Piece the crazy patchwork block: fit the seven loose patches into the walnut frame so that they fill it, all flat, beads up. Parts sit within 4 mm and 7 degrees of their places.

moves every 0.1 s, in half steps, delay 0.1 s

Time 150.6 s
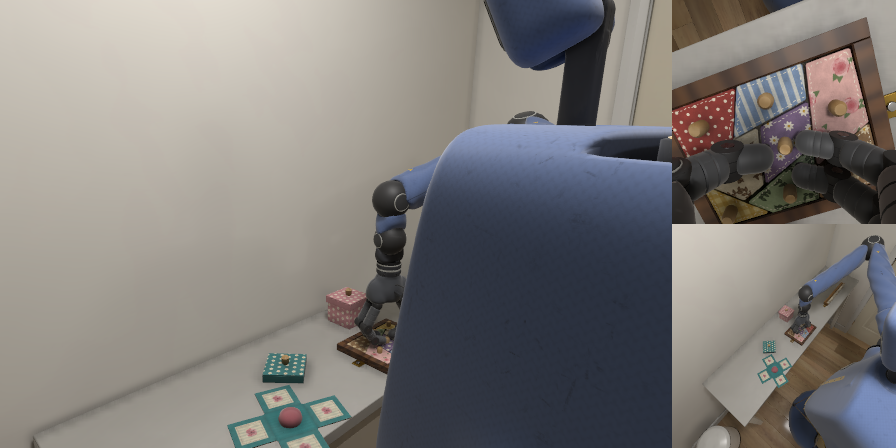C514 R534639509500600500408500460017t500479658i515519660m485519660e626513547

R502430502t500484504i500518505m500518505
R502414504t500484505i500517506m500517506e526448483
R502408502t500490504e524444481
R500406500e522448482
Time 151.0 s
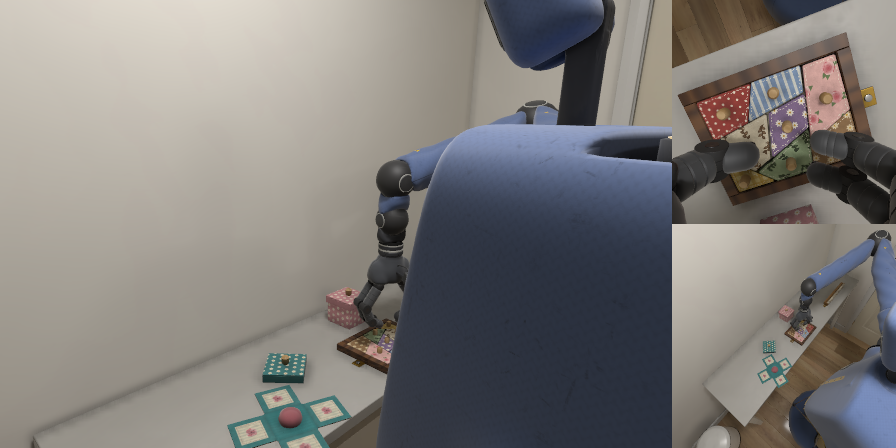C514 R534625510500600500408500460047t500465662i515534664m485534664e630504544

R500410498e522446480
R498414498e515426470
R500422498e512412463
R498440496t500499501e507426467
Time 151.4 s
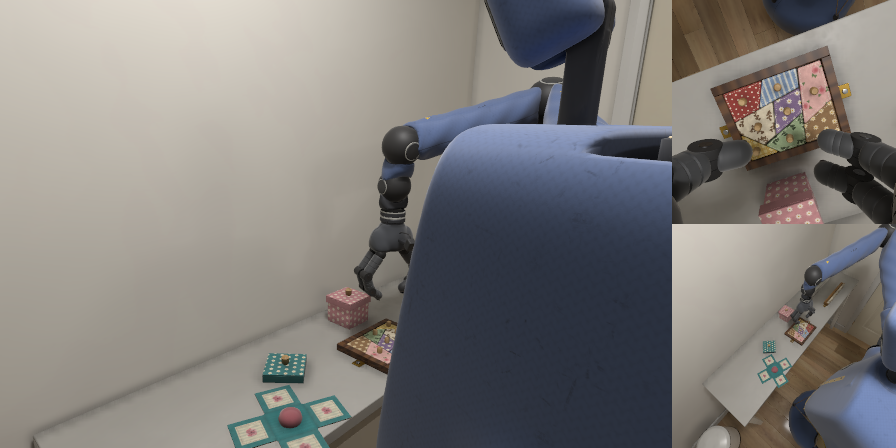C514 R535606511500600500408500460055t500461664i515538666m485538666e634490539

R500462496e504454477
R500482498e503482490
hold
hold
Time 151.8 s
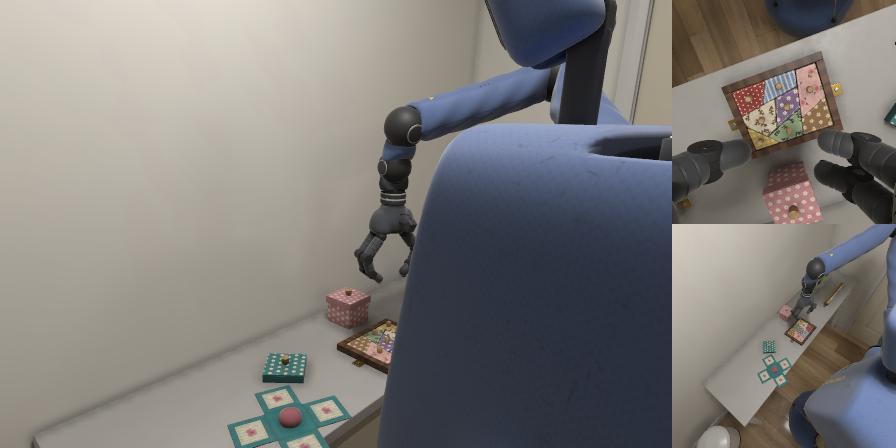C514 R535597510500600500408500460056t500460664i515538666m485538666e635478534

hold
hold
hold
hold
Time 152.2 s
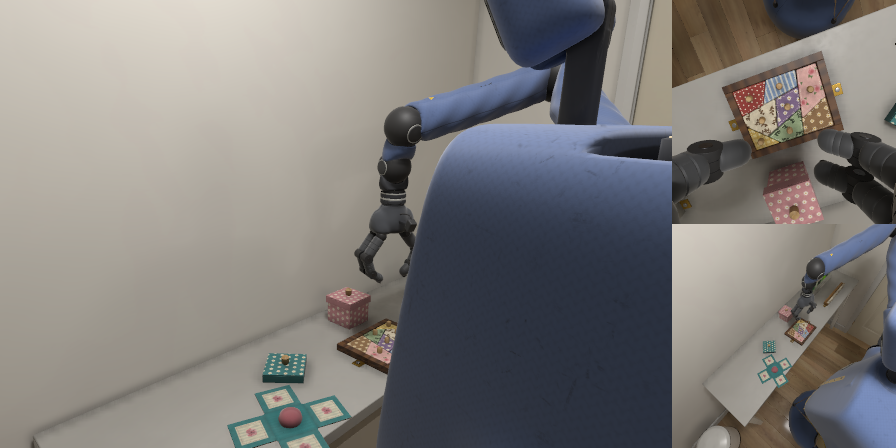C514 R535597510500600500408500460056t500460664i515538666m485538666e635478534

hold
hold
hold
hold
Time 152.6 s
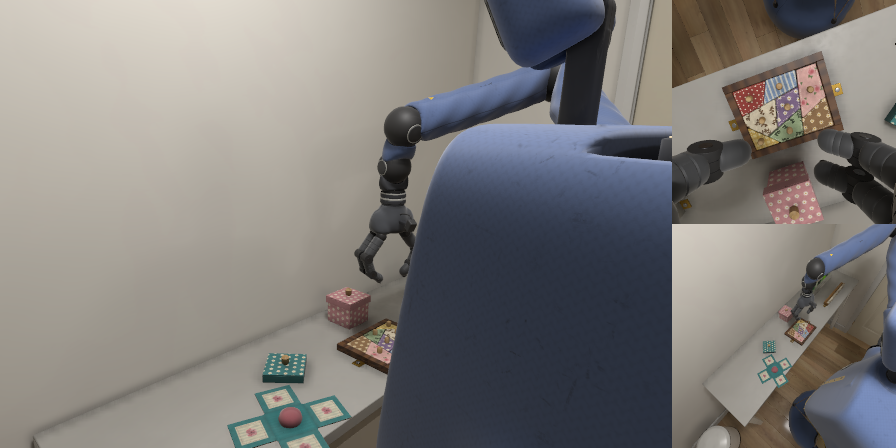C514 R535597510500600500408500460056t500460664i515538666m485538666e635478534

hold
hold
hold
hold
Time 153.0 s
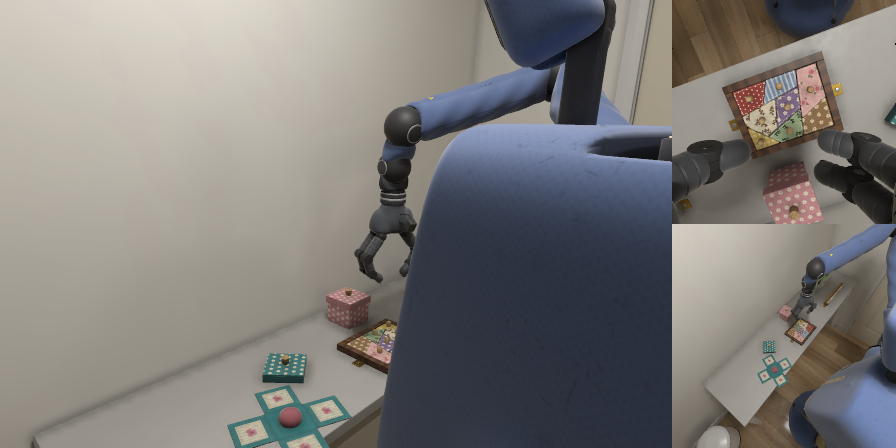C514 R535597510500600500408500460056t500460664i515538666m485538666e635478534

done
